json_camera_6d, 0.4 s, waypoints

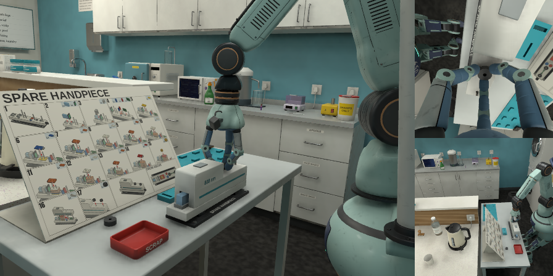R 40 62 812, -4 98 22, -66 -19 73, 20, tips 0 -16 146, 16 9 146, -16 9 146. Base. Camera 327, 4 -98 -22
{"arm": {"position": [0.040, 0.062, 0.812], "rotation": [-0.754, 0.112, -0.648, -0.656, -0.190, 0.730], "gripper": 0.020, "thumb": [0.000, -0.016, 0.146], "index": [0.016, 0.009, 0.146], "middle": [-0.016, 0.009, 0.146]}, "base": [0.000, 0.000, 0.000]}

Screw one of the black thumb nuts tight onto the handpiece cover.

{"arm": {"position": [0.040, 0.062, 0.812], "rotation": [-0.770, 0.107, -0.628, -0.636, -0.193, 0.747], "gripper": 0.005, "thumb": [0.000, -0.007, 0.142], "index": [0.005, 0.004, 0.141], "middle": [-0.003, 0.001, 0.139]}, "base": [0.000, 0.000, -0.001]}
